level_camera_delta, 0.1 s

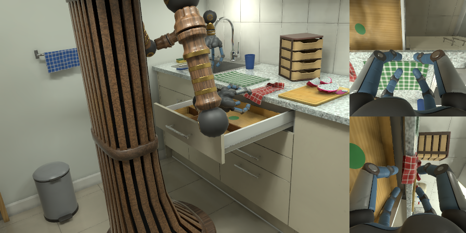R 324 509 1539, 83 17 53, 48 -69 -53, 77, tips 0 -49 179, 48 0 179, 0 48 179, -48 0 179. L 200 384 1877, 0 100 0, -97 0 22, 50, tips 0 35 179, 35 0 179, 0 -35 179, -34 0 179. Base. Camera 1413, -3 35 93, 100 8 0

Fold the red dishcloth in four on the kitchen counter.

R502504502500500499519t500490500i510500500m500510500r490500500 L500500500t500500500i500500500m500500500r500500500 B500500500
